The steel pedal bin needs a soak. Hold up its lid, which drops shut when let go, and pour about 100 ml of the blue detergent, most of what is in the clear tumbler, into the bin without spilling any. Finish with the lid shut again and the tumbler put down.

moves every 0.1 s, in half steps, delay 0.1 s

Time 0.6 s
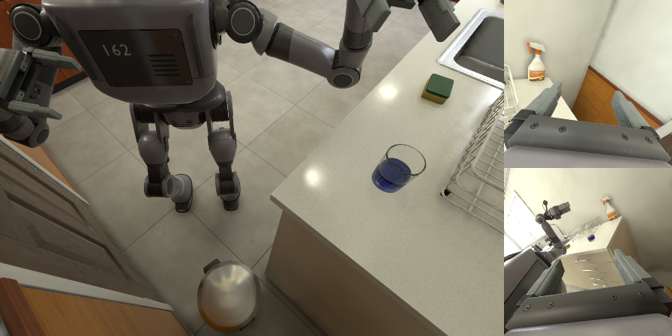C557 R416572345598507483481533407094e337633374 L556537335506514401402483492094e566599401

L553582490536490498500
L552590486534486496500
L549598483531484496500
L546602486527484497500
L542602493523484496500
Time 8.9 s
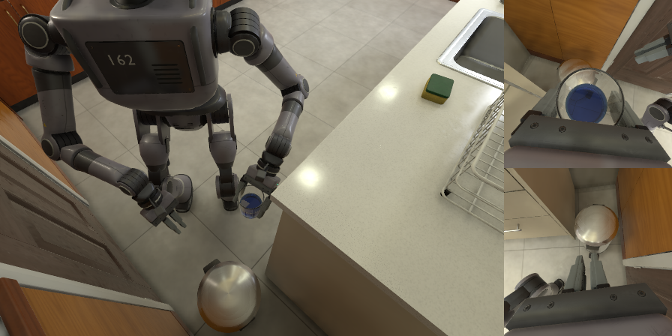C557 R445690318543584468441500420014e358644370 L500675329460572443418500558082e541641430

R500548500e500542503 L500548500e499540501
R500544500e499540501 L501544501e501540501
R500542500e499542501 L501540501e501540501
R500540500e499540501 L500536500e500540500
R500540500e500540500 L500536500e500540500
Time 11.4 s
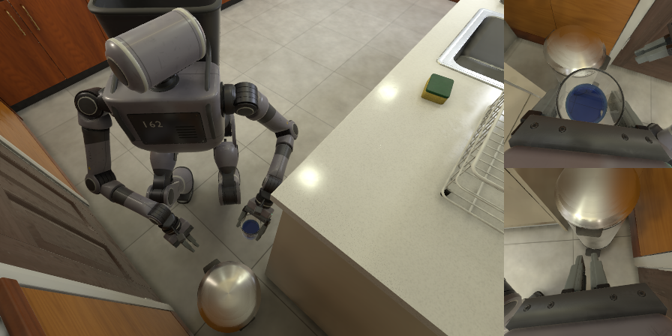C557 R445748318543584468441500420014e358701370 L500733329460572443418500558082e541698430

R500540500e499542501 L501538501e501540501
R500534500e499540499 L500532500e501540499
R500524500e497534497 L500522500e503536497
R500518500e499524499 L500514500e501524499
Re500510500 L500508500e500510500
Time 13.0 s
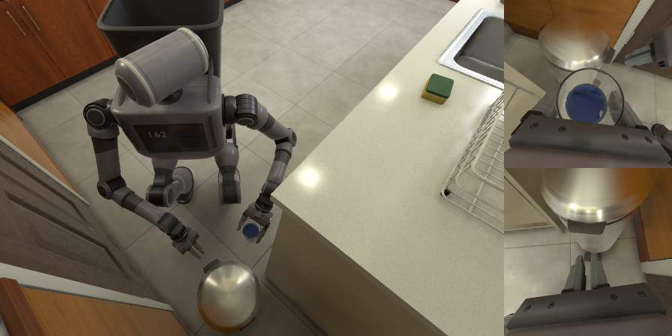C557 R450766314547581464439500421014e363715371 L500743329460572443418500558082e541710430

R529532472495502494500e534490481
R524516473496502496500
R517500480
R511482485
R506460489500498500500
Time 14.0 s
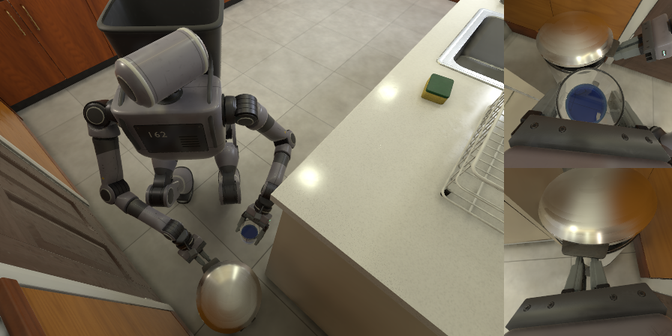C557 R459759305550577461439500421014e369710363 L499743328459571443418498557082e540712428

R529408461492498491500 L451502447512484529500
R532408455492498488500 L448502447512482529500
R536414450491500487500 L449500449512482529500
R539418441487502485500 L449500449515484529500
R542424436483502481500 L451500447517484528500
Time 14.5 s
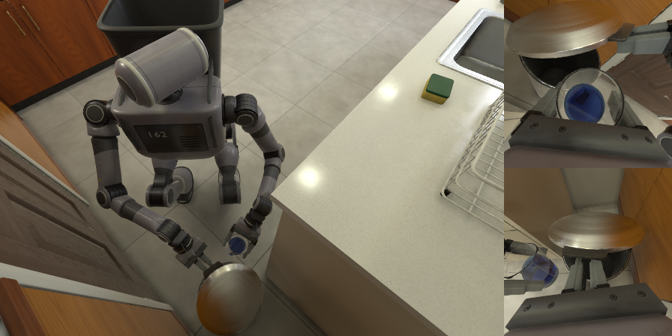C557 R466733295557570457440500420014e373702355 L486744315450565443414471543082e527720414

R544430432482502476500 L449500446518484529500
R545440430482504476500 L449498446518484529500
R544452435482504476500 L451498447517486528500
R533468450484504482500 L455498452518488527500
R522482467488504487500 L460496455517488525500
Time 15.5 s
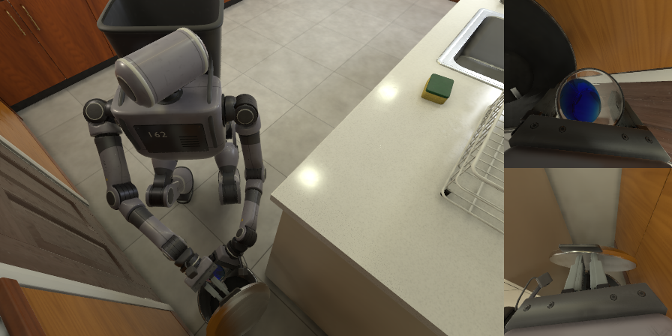C557 R482711271570540441436500423014e388692350 L464744291435556448431428508082e507722391

L500498500501498504500
L499498499502496509500
L495498497502496511500
L495498497503496513500
L496498496505494514500
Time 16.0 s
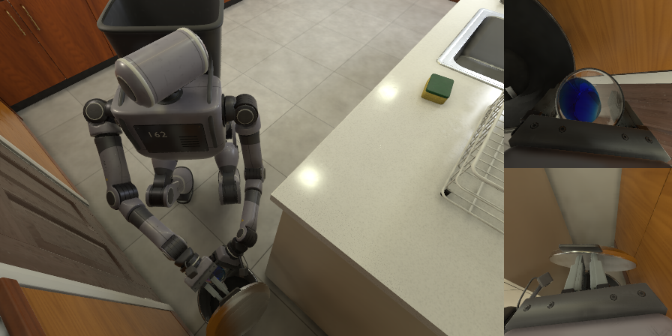C557 R482711271570540441436500423014e388692350 L463744290434554447434425506082e506722391

L496496496505494514500
L496496496505494514500
L496496496505494514500
L496498496505494514500
L495498497503494516500
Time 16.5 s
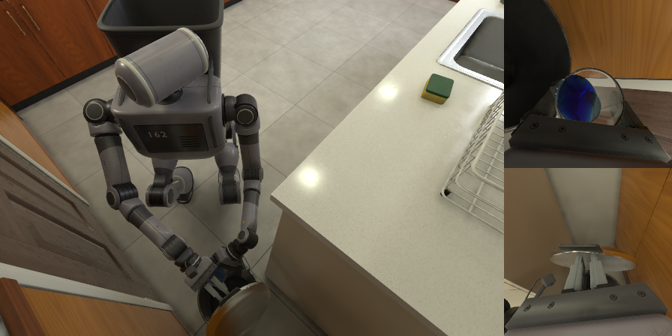C557 R482711271570540441436500423014e388692350 L462744289430546445445416499082e504722391

L496498496503494516500e501500501
L498496494505494514500
L499498496505496514500
L496496496503494516500
L497496497503494516500e500502503
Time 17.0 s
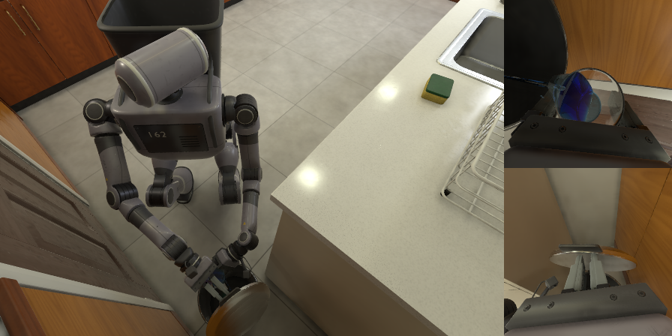C557 R482711271570540441436500423014e388692350 L461744288427538443458409493082e503722391

L497498497503494516500
L499500496502494514500e506500500
L496498496502496514500
L497498497503496516500e504500499
L499498496503494516500
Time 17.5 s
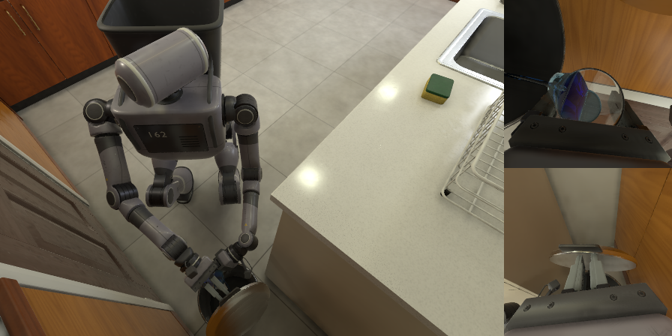C557 R482711271570540441436500423014e388692350 L460743286425529440472405489082e503723392

L502500496502494514500e503500500
L499498496502494514500
L499498496503496516500e503500500
L497498497502496514500
L500498497501496510500e506498500
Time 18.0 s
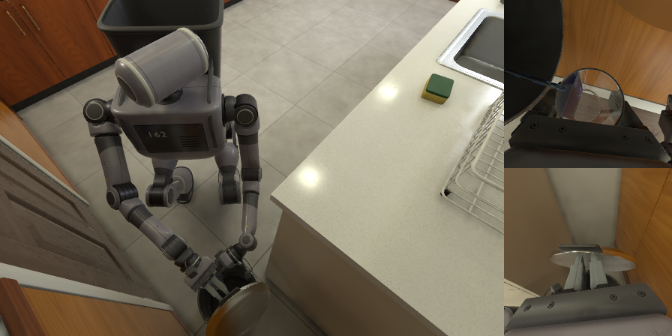C557 R482711271570540441436500423014e388692350 L459743285425520437487402485082e503723392

L499500499501498507500
hold
L500498500501500501500
hold
hold
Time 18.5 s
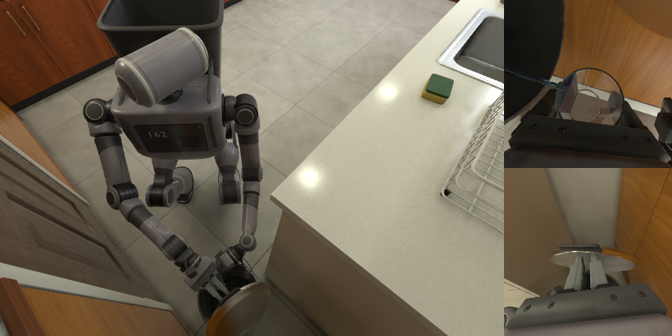C557 R482711271570540441436500423014e388692350 L459743285425516435492402484082e504722391

hold
L500498503498504491500
L498498507497508481500
L499498508496510471500
L504500510495512467500
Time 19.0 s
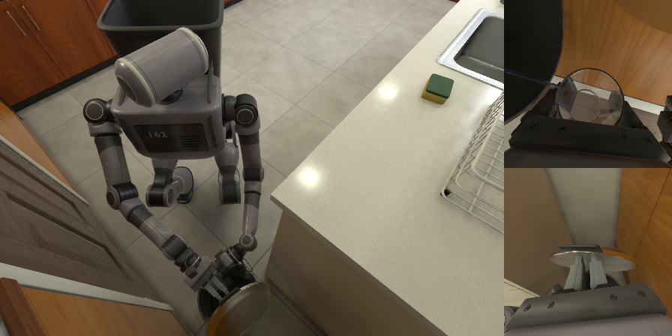C557 R482711271570540441436500423014e388692350 L459743285425521437485402485082e506722391

L505500512493512468500
L505500512492512470500
L506500510491514468500
L509502510491514468500
L509502510491514468500
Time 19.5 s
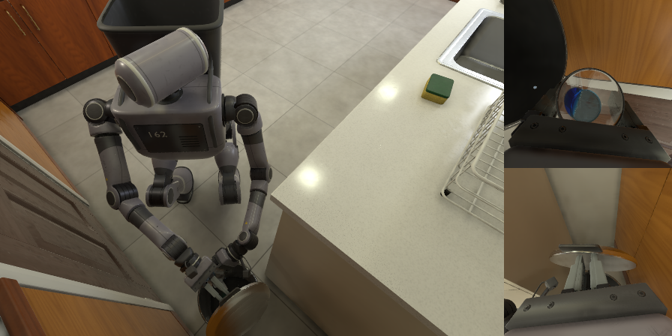C557 R482711271570540441436500423014e388692350 L461743288427539443457410494082e514720390

L511500509491512468500
L509500508492510475500
L507500507493508483500
L505498503496504490500
hold
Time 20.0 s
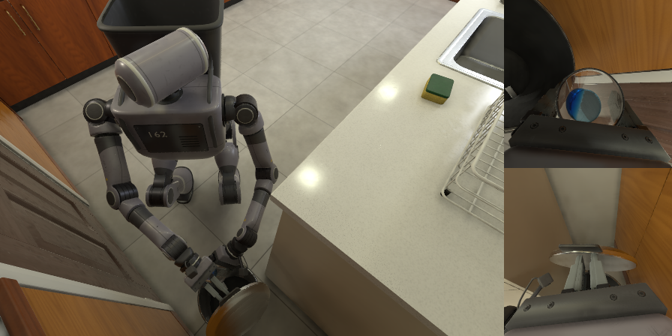C557 R482711271570540441436500423014e388692350 L463744290434554447434425507082e520718389

hold
hold
hold
hold
L508500509496502496500
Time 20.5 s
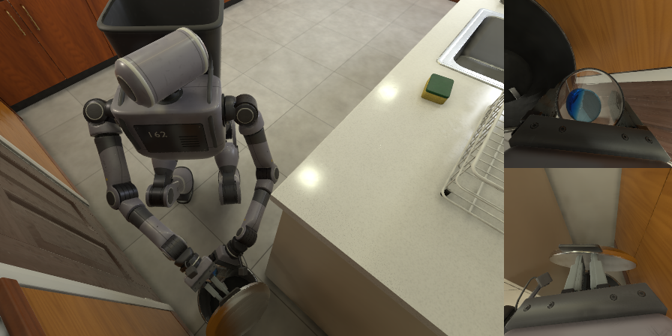C557 R482711271570540441436500423014e388692350 L464744291435555448432428508082e520718389

R499502501 L517500519492504491500
R492506512504498504500 L529500533487508485500
R483514526508498509500 L540498545483512478500
R470528545513498515500 L546498552482514473500
R461540559517496522500 L548498554482514473500
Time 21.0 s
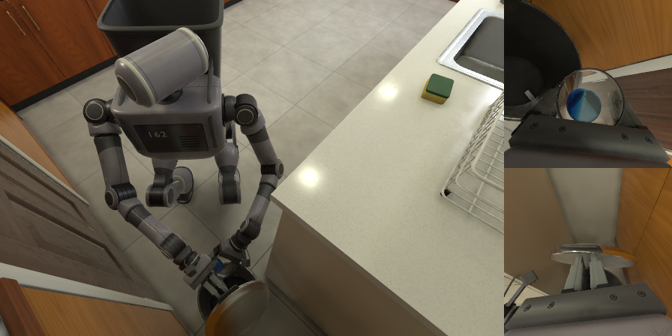C557 R480713274569544443437500423014e386694350 L470744297439558446424438519082e527717395

R458550564518496524500 L551498554480514472500
R459556563517496522500 L551498554483516472500
R461562559516498518500 L551498554483516472500
R464568553513498515500 L552496553485516471500
R467574548512498513500 L552496553485516471500
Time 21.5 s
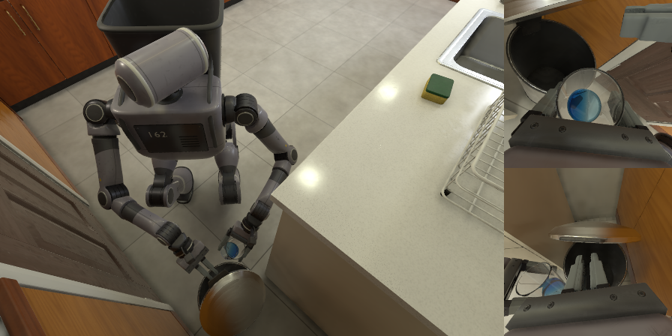C557 R469726290560565453439500421014e375700354 L484744312448564444415465539082e542711410

R471576542509498513500 L552498553488518471500
R475578538508500512500 L548496551489518472500
R478582533507500507500 L543496545490514474500
R484582527505500506500 L534496532493510480500
R487582522504502504500 L521498521495506488500
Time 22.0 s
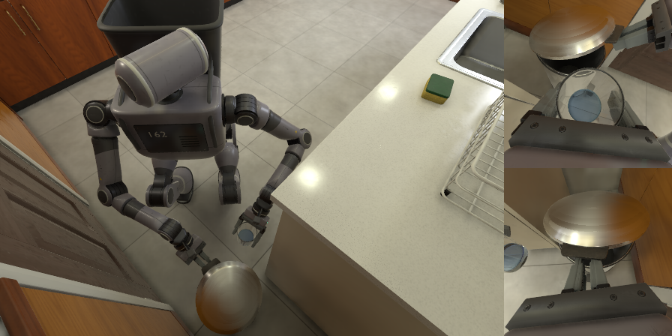C557 R461745300553574459439500421014e370707360 L496743325456570443416492554082e555698421

R492572518 L511498509499504496500
R495560512
R498546507500500500500 L500498500500500500500
R498532504
R500522503
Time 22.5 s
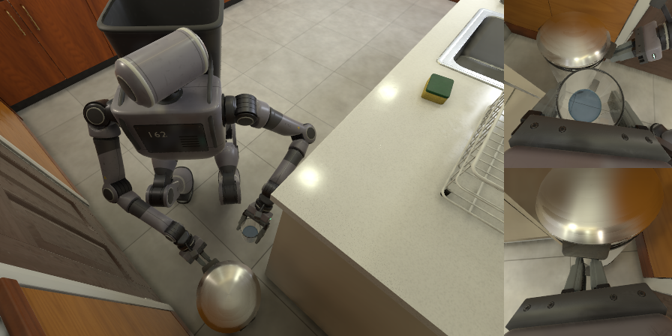C557 R458766306551577461439500421014e370712366 L500743329459571443418500558082e558694423

R499516501
R499512501500502500500
R500510500
R500508500
R500506500
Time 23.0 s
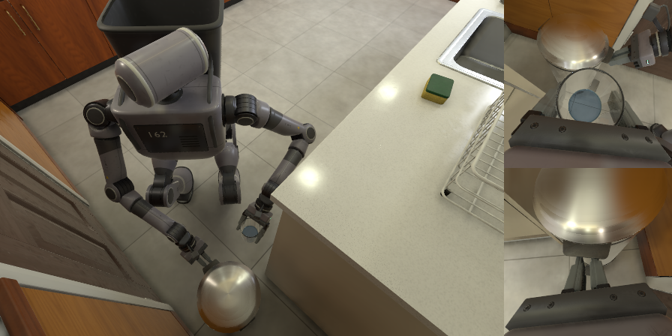C557 R458771306550577460438500422014e372713367 L500743329459571443418500558082e558694423

R500508500
R500508500
R500508500
R499508501
R491504511
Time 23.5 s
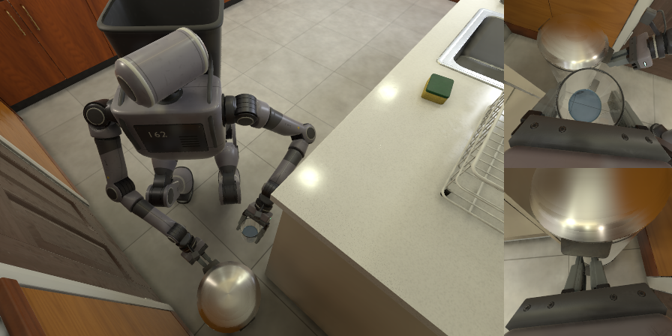C557 R458773306550577460438500422014e373713367 L500743329459571443418499558082e558694423

R480498523501498501540
R467476535504498504540
R459454541507498507540
R460442536509496510540
R464442529509494510540
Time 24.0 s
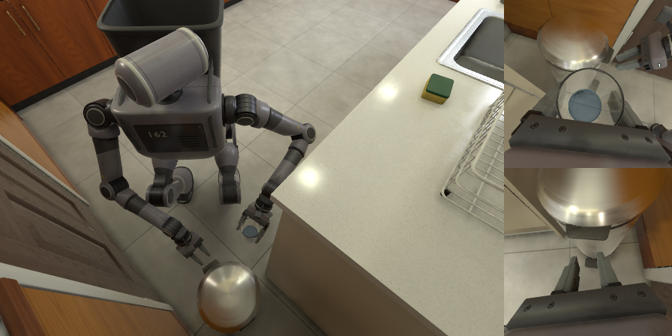C557 R451768313548579463439500421050e363714370 L500743329459571443418499558082e558694423

R476452518505496509540
R485468510504498507500e484486485
R491484505
hold
hold
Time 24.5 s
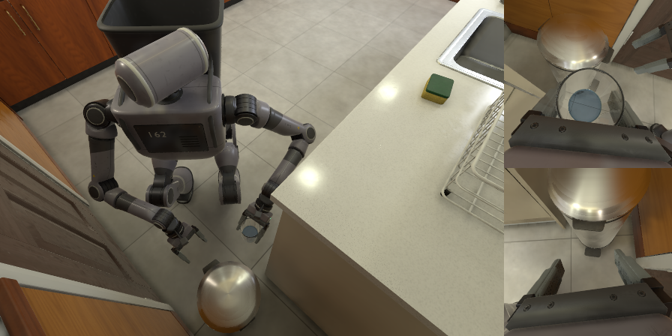C557 R445757318544584468441500419094e356711367 L500743329459571443418499558082e558694423

hold
hold
hold
hold
hold
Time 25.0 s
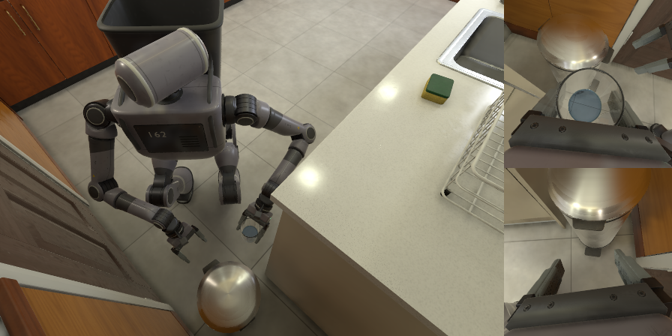C557 R445758318544584468441500419094e356711367 L500743329459571443418499558082e558694423

R500494500 L500492500
R500482500e501484499 L500482500e499486501
R500470500e501468499 L500470500e499470501
R501460499e501458499 L501460501e499460501
R500456500e501458499 L501454501e503456500
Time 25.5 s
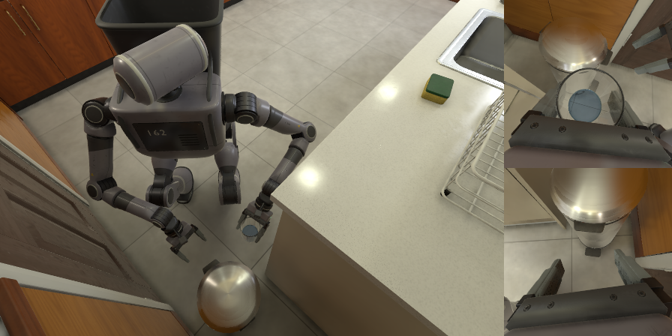C557 R445754318544584468441500419094e356707367 L500739329459571443418500558082e558691423

R500446500e500456497 L500446500e504454499
R500452500e499458499 L500452500e501456499
R500458500e500458500 L500456500e500458500
R500462500e500458500 L500458500e500458500
R500462500e500460500 L500458500e500458500
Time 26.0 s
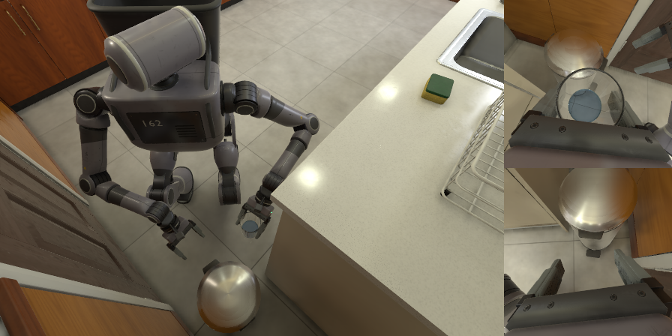C557 R445742318544584468441500419094e356696366 L500727329459571443418499558082e558679423

R500458500e500460500 L500458500e500458500
R500460500e500460500 L500460500e500460500
R500462500e500460500 L500460500e500460500
R500460500e500460500 L500460500e500458500
R500460500e500460500 L500458500e500458500
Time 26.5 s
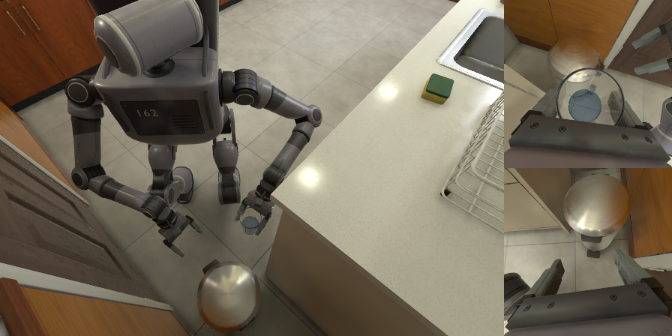C557 R445730318544584468441500419094e356685366 L500715329459571443418499558082e558668423

R500460500e500460500 L501458501e500458500
R500460500e500460500 L500458500e500460500
R500460500e500460500 L500460500e500460500
R500460500e500460500 L500460500e500460500
R500464500e501462501 L500464500e499460501
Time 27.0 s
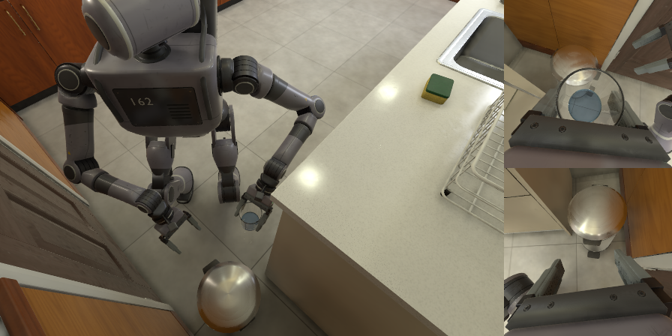C557 R445719318544584468441500419094e356673366 L500704329459571443418500558082e558657423

R500474500e503462503 L500472500e496464501
R500484500e501476501 L500482500e496478501
Le500492500
hold
hold
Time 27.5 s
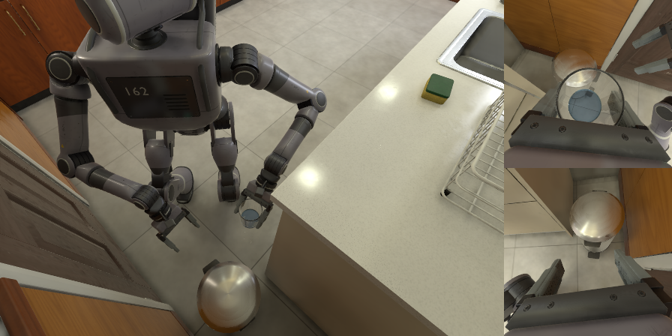C557 R445713318544584468441500419094e357666367 L500698329459571443418499558082e557650423

hold
hold
R500500500
L501494501
L500480506500504500500
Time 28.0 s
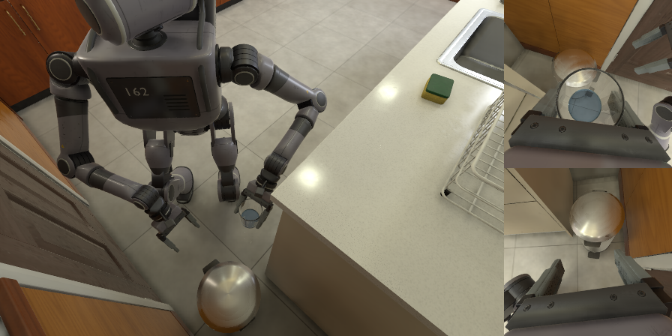C557 R445713318544584468441500419094e356666367 L500698329459571443418499558082e558650423

L496462511500508500500
L495434515500512500500
L493410519500516500500
L493398519500514500500
L496394520500512500500
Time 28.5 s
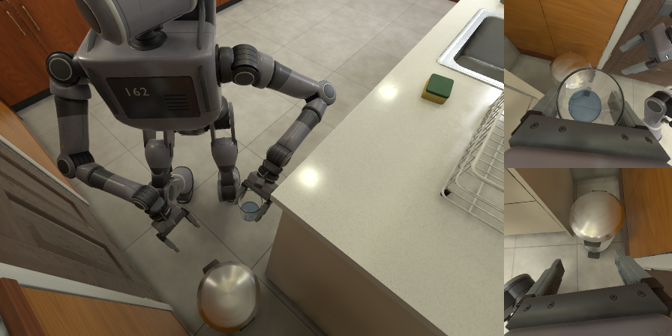C557 R445713318544584468441500419094e356666367 L499684332455571447424500565082e564639422

L499394517500510500500
L501394513500506500500
L504392510
L511392506500498500500
L518392503499494499500
